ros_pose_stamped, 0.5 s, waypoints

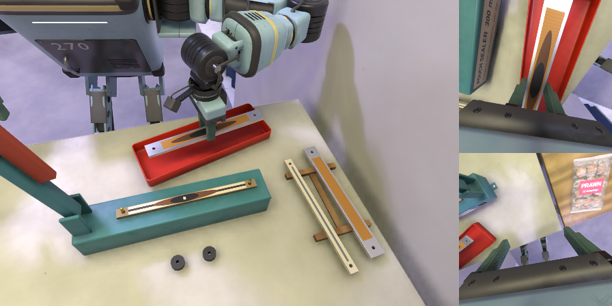R 464 -115 243, 0 0 -100, 0 -100 0, 110. L 385 317 92, 0 1 -100, -93 -37 0, 35. Base. Camera 874 311 636, -60 8 -79, 8 100 4
right_pose: {position: {x: 0.4637, y: -0.1151, z: 0.2427}, orientation: {x: -1.000, y: 0.000, z: -0.001, w: 0.000}}
right_gripper: {position: 0.1100}
left_pose: {position: {x: 0.3855, y: 0.3167, z: 0.0921}, orientation: {x: -0.827, y: 0.562, z: 0.002, w: 0.003}}
left_gripper: {position: 0.0345}
base: {forward: 0.0000, left: 0.0000, turn_left: 0.000}

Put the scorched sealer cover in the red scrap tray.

right_pose: {position: {x: 0.4642, y: -0.1153, z: 0.2425}, orientation: {x: -1.000, y: 0.000, z: 0.000, w: 0.000}}
left_pose: {position: {x: 0.3820, y: 0.3177, z: 0.0679}, orientation: {x: -0.843, y: 0.539, z: 0.002, w: -0.002}}
left_gripper: {position: 0.0298}
base: {forward: 0.0000, left: 0.0001, turn_left: 0.000}
